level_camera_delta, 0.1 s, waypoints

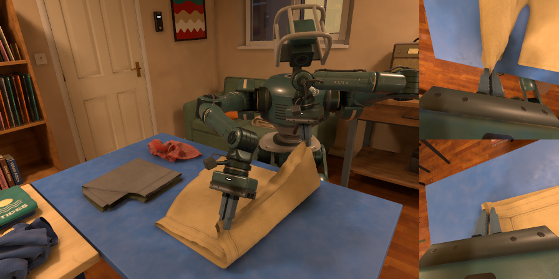R 11 433 520, -28 83 -48, -74 14 66, 5. L 304 361 820, 12 99 -8, -70 15 70, 3. Base. Camera 1311, -2 37 93, 100 6 0

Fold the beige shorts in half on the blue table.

R500501500500500501501 L500500500500500501497 B496492504
